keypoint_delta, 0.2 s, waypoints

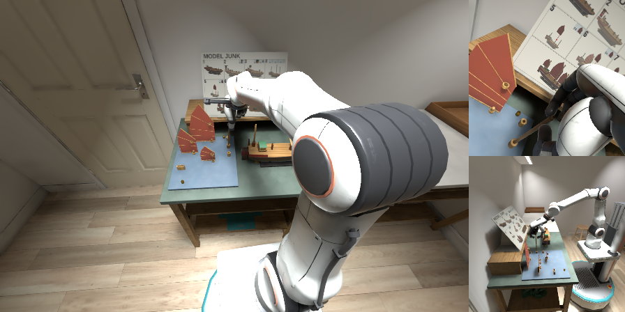R -20 483 655, -6 100 8, -6 -8 99, 5, tips 24 47 154, 25 87 157, 9 62 106, -14 57 93, -30 55 85. Base. Head -8 47. Camera 648, 0 73 68, 100 0 0

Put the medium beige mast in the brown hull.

R501500500497499505498500496t500502500i501495500m500500501r500501500l501500499 B500500500 E500497
